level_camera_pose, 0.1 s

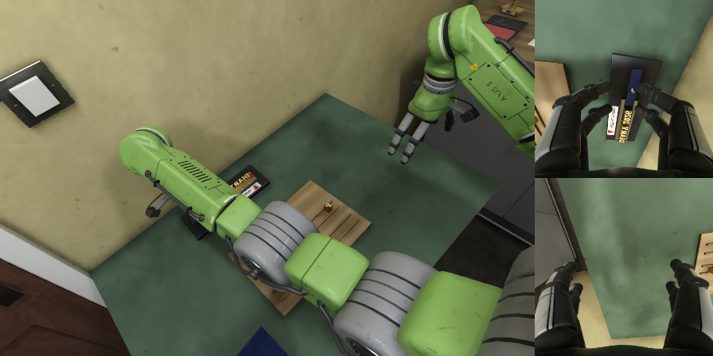R 274 573 512, 0 100 0, -82 0 -58, 126, tips 18 -74 147, 18 74 147, -18 74 147, -18 -74 147. L -268 633 406, 6 99 9, -74 -1 67, 35, tips 19 25 146, 18 -25 147, -18 -25 147, -18 25 146. Base. Camera 703, -12 79 60, 99 16 0
R569643378500600500418500442126t500500500i500500500m500500500r500500500 L433658351506599509426499567035t500500500i500500500m500500500r500500500 B500500500

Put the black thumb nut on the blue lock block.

L446657345502600504408500539034
